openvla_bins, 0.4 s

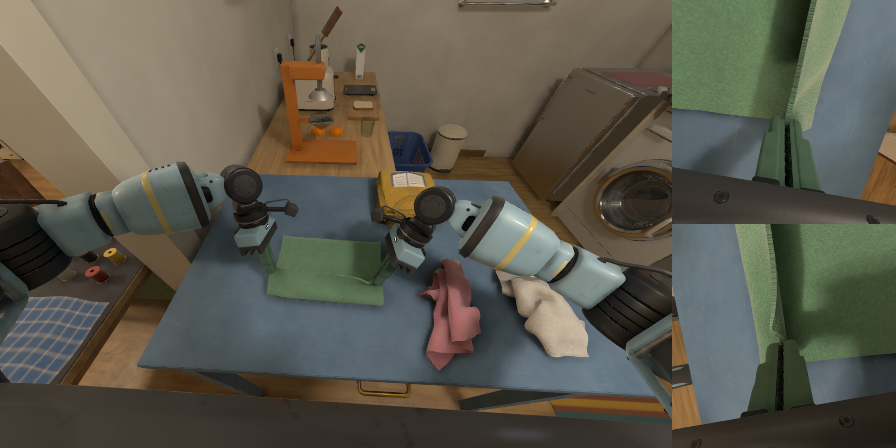R 101 126 535, -44 79 44, 6 -46 89, 3. L -157 102 551, 16 88 45, -5 46 -88, 2. Base. Head 3 48. Camera 1334, 0 -67 -74

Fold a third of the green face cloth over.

128 130 143 105 126 130 0 129 128 144 107 127 129 0 128 128 128 128 128
